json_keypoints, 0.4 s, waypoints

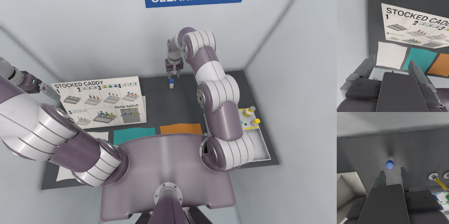R 563 -93 129, -2 0 -100, 9 -100 0, 44. L 337 464 341, 0 0 -100, 0 -100 0, 94. Base. Head -6 66. Camera 3 -4 855, 40 -4 -91, -10 -100 0
{"right": {"points": [565.7, -92.5, 249.4, 560.6, -61.0, 129.4, 566.3, -124.6, 129.5]}, "left": {"points": [337.1, 464.4, 461.1, 336.9, 407.3, 341.2, 336.9, 521.3, 341.0]}, "base": [0.0, 0.0, 0.000], "head": [-0.099, 1.151]}

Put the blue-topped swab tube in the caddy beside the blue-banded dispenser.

{"right": {"points": [571.9, -80.7, 233.3, 567.8, -48.4, 113.4, 573.1, -112.0, 113.1]}, "left": {"points": [336.7, 464.2, 461.3, 336.6, 406.9, 341.4, 336.6, 520.9, 341.2]}}
